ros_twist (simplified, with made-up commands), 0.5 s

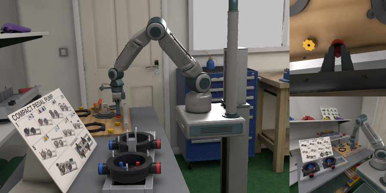R 512 -61 931, 0 1 -100, -4 -100 -1, 11. Base. Camera 434 1627 1399, -5 -97 -22, -100 6 -4

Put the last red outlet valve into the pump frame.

twist: {linear: {x: -0.042, y: 0.179, z: 0.089}, angular: {x: -0.01, y: 0.01, z: 0.00}}
gripper: {position: 0.000}
cmd_vel: {linear: {x: 0.000, y: 0.000}, angular: {z: 0.000}}
